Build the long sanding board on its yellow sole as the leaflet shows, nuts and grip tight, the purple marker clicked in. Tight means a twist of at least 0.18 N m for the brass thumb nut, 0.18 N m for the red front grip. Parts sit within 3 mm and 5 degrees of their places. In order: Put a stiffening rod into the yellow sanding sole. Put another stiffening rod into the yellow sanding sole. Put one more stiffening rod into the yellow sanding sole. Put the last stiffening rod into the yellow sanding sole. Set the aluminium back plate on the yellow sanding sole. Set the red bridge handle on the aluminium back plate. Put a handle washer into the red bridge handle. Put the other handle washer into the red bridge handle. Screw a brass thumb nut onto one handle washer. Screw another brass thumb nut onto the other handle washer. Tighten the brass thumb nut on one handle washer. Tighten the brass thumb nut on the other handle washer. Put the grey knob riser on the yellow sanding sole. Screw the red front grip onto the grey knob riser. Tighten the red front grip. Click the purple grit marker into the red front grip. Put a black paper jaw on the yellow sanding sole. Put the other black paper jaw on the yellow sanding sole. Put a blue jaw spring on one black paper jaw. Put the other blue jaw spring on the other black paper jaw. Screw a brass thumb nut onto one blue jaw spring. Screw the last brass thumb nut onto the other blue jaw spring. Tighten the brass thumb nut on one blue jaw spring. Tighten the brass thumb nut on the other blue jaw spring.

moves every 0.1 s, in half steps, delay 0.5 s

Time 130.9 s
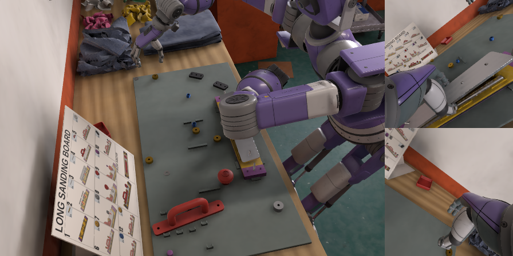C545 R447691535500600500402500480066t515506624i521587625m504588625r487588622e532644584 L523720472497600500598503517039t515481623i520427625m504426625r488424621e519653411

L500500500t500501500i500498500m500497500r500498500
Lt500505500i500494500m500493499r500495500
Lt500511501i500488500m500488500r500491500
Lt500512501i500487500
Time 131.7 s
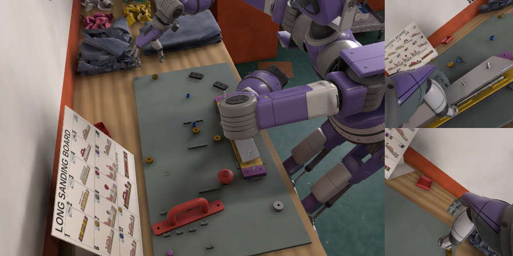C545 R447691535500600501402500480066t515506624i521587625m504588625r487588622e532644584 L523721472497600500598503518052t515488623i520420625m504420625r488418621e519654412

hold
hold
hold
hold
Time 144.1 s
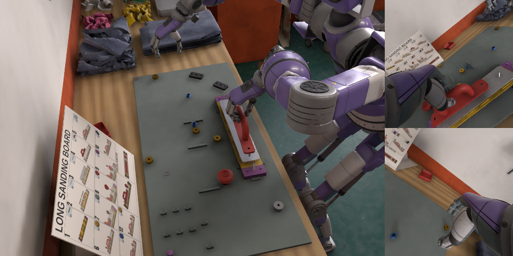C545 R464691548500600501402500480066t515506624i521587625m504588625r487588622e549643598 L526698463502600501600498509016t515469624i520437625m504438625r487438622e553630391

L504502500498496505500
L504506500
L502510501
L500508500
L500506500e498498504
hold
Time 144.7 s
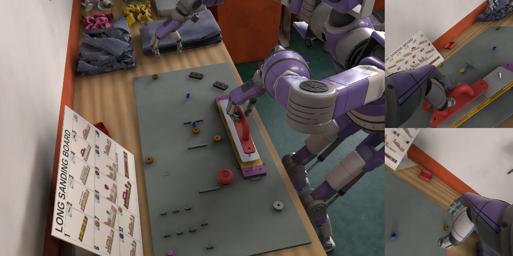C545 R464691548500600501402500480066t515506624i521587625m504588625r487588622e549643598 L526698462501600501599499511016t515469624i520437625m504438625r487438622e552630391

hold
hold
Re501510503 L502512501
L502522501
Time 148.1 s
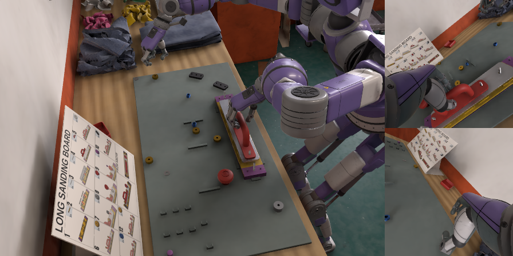C545 R449704548498600497431496428027t516516608i516574608m506543574r490540566e537651588 L526704463500600500599500512029t515475625i521431625m504432625r487432622e550635393

Ri500498499 L424486415500494500500e552506449
Rt500506498i501493497m500500497r500500497 L424494417500496500500e542510462
Rt500501500i500500499m500501500r500500499 L422496416500496500500e534514469
Rt500501500i500502501r500500501 L423500414500496500500e526514477
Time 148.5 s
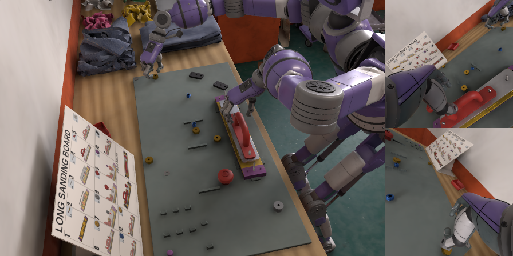C545 R447719548497600495444495417019t516522606i517568607m506543574r490540565e531660579 L522694458500600500599500513045t515483625i521423625m504423625r487423622e555629389

Rt500499501m500500502r500500502 L425502418499496502500e518510484
Rr500500501 L433502425499496502500
L444502439
L461500460
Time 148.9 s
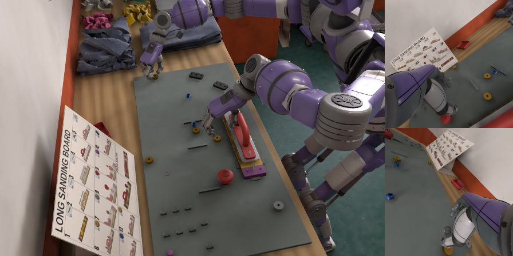C545 R446719548497600496444495417014t517526606i518565606m506543573r490540565e531660579 L507691441500600500599500516045t515483625i521423625m504423625r487423622e565630379

L480500480
hold
hold
hold
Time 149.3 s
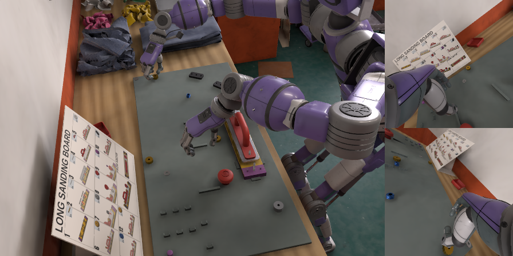C545 R446719548497600496444495417016t517525606i517568608m506543575r490540566e531660579 L492692424501600500598499519045t515483625i521423625m504423625r487423622e569632375

B502499500
B508493500
B517485500
B525477499
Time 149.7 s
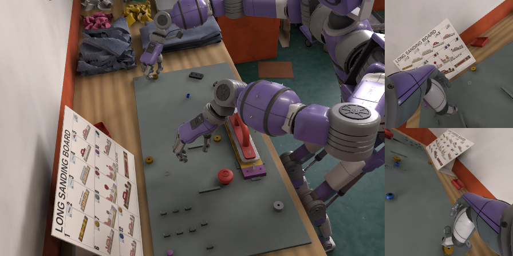C545 R446719548497600496444495417016t517525606i517569608m506543575r490540566e531660579 L488692420500600500598500519045t515483625i521423625m504423625r487423622e569634375

B530472499
B532471499
B530473500
B524478500
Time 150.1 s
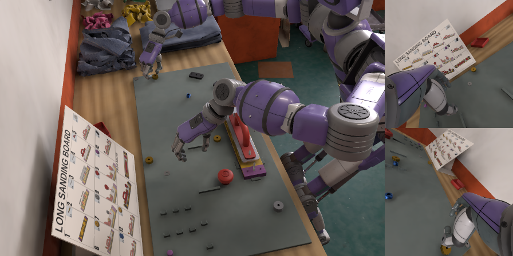C545 R445718549497600496444495417016t517525606i517569608m506543575r490540566e529660580 L486692421500600500598500519045t515483625i521423625m504423625r487423622e568634376

B515486500
hold
hold
hold
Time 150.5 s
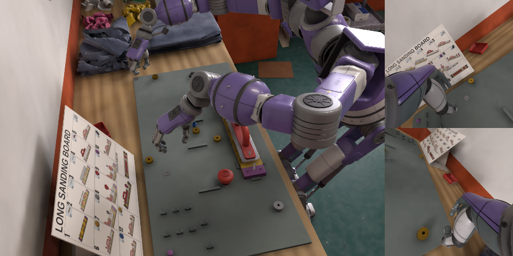C545 R430719559497600496444495417016t517525606i517569608m506543575r490540566e516660588 L471692431500600500598500519045t515483625i521423625m504423625r487423622e554634384

hold
hold
hold
hold
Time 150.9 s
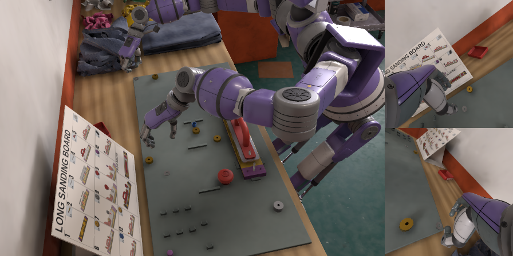C545 R423719563497600495444495417016t517525606i517569608m506543575r490540566e508660593 L464692435500600500598500519045t515483625i521423625m504423625r487423622e545633389

hold
hold
R499522497
R500542496
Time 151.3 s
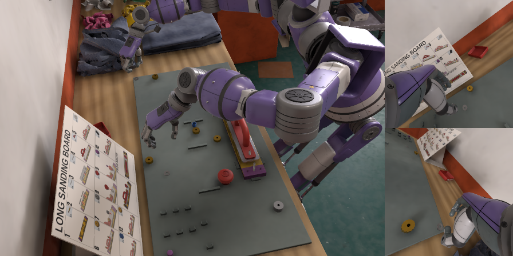C545 R424719562497600496444495417016t517525606i517569608m506543575r490540566e508660593 L465692435500600500598500519045t515483625i521423625m504423625r487423622e546634389

R502550496
R501546498
R501534498
R500522500
hold
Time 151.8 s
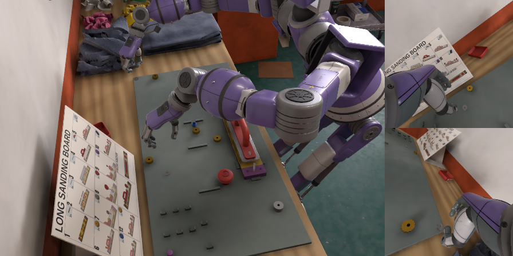C545 R424720562497600496444495417016t517525606i517569608m506543575r490540566e508661593 L465692435500600500598500519045t515483625i521423625m504423625r487423622e546633389

hold
R500502500
hold
hold
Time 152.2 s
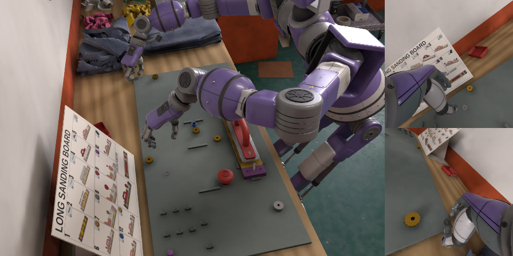C545 R424730561497600496444495417016t517525606i517569608m506543575r490540566e507666590 L465692435500600500598500519045t515483625i521423625m504423625r487423622e546634389

R500504500
R500506500
hold
Rt500499501
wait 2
Rt500504501i500495500
R501502498
Ri500495500
R499502497t501504500i501495500
Ri501495500
Ri501495500
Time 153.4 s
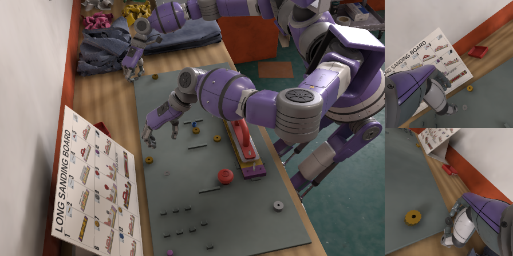C545 R424731562497600496444495417015t517525606i517568608m506543575r490540566e507666589 L465692434500600500598500519045t515483625i521423625m504423625r487423622e546634389

Rt500503500i500495500
Rt500503500i500495500
Rt500501499i500498498m500500499
Rt501503498i501496497m500500497r500500497
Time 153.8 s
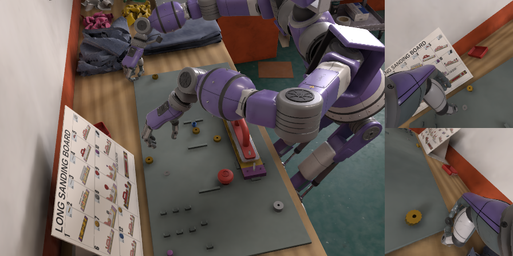C545 R424731562497600496444495417010t517528606i518562608m506543574r490540566e507666590 L465692435500600500598500519045t515483625i521423625m504423625r487423622e546634389

hold
Rm500500497r500500497
Rt500502499m500500497r500500497
hold
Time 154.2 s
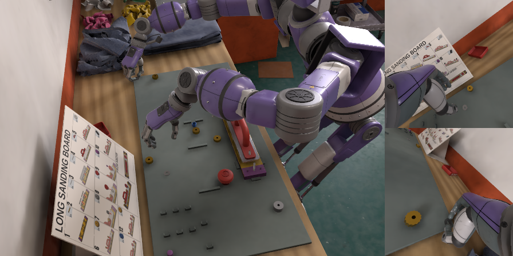C545 R424730561497600496444495417006t517530607i518559609m506543574r490540566e507666590 L465692434500600500598500519045t515483625i521423625m504423625r487423622e546634389

R499498497m500500497r500500497
R501492498
R500480500t499502498m500500497r500501497
R499470502
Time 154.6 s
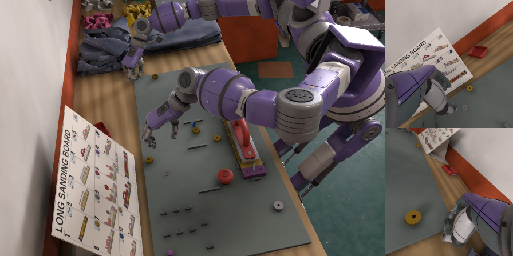C545 R424731562497600496444495417006t518531606i518560608m506543571r490540563e507666590 L465692435500600500598500519045t515483625i521423625m504423625r487423622e546634389

R500462500
R500460500m500501498r500501499
R500474500
R500490500
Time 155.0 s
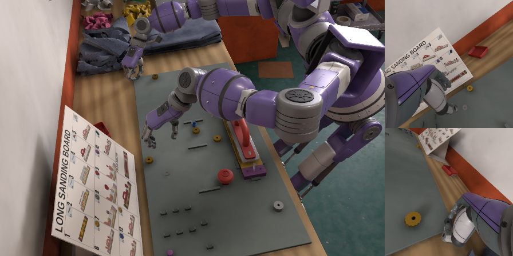C545 R424730561497600496444495417006t518531607i518560608m506543568r490540560e507666590 L465692434500600500598500519045t515483625i521423625m504423625r487423622e546634389

hold
hold
B496502500
B486508500
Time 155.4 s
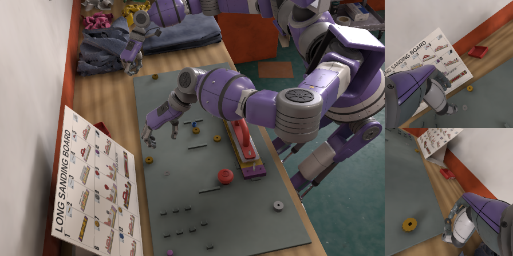C545 R424722561497600496444495417006t518531607i518560608m506544565r490542558e508663592 L465692435500600500598500519045t515483625i521423625m504423625r487423622e546634389

B473517500
B461524500
B454528501
B453529501
B459525500
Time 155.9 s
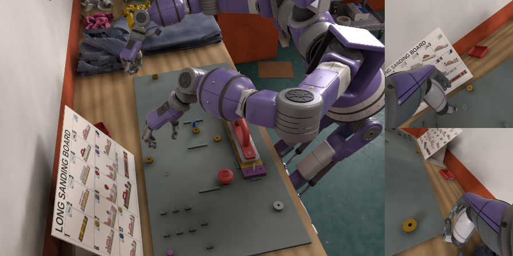C545 R424722561497600496444495417007t518531607i518560608m506544564r490542557e509662592 L466692434500600500598500519045t515483625i521423625m504423625r487423622e546634389

B469519500
B483511500
hold
hold
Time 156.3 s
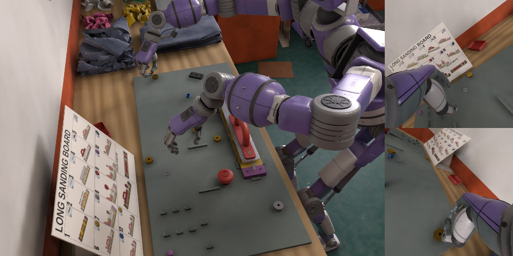C545 R443721554497600496444495417007t518531607i518560608m506544564r490542557e524662586 L485692427500600500598500519045t515483625i521423625m504423625r487423622e563633383

hold
hold
hold
hold
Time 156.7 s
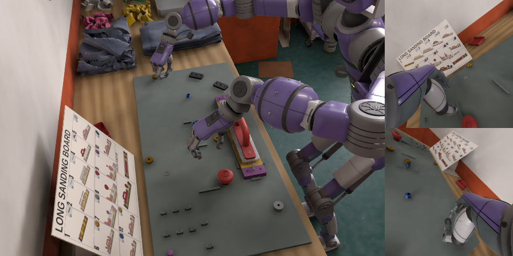C545 R456721549497600496444495417007t518531607i518560608m506544564r490542557e540662580 L498691422500600500598500519045t515483625i521423625m504423625r487423622e578634377

hold
hold
hold
R516498483
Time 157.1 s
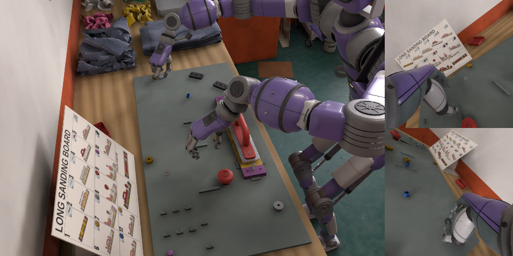C545 R455721549497600496444495417007t518531607i518560608m506544564r490542557e539662581 L496692423500600500598500519045t515483625i521423625m504423625r487423622e577634377

R534498465
R555496448500502500500
R569492435500504500500
R575486427500506500500
R577484423498506499500
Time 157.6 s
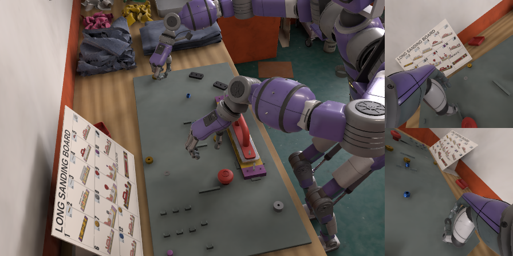C545 R455721549497600496444495417007t518531607i518560608m506544564r490542557e539662580 L497692422500600500598500519045t515483625i521423625m504423625r487423622e577634377

R577484423498508499500e520476523
R580484422498508499500
R580480420498508499500
R577482423499510497500
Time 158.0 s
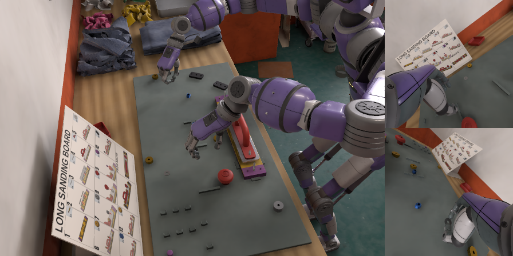C545 R465720539497600496443495418007t518531607i518560608m506544564r490542557e546660589 L497692422500600500598500519045t515483625i521423625m504423625r487423622e578634377

R575482422499510497500
R575482422499510497500
R577482423498510499500
R579482424500512500500e469504471
